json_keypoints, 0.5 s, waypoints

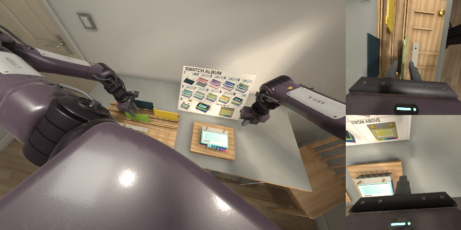R 595 -58 153, 1 0 -100, 45 -89 1, 0. L 286 478 124, 9 -24 -97, -90 -44 3, 31. Base. Head 39 58. Camera 110 47 752, 41 33 -85, 62 -78 0
{"right": {"points": [594.6, -57.4, 273.0, 590.9, -48.7, 152.9, 599.9, -66.6, 153.0]}, "left": {"points": [275.0, 506.9, 239.8, 263.2, 466.3, 124.6, 308.8, 488.8, 123.3]}, "base": [0.0, 0.0, 0.000], "head": [0.674, 1.014]}

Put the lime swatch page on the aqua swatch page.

{"right": {"points": [594.1, -57.7, 273.4, 590.5, -49.0, 153.4, 599.4, -66.9, 153.5]}, "left": {"points": [273.3, 506.4, 221.1, 276.0, 473.1, 105.5, 294.0, 482.0, 105.1]}, "base": [-0.1, 0.0, 0.000]}
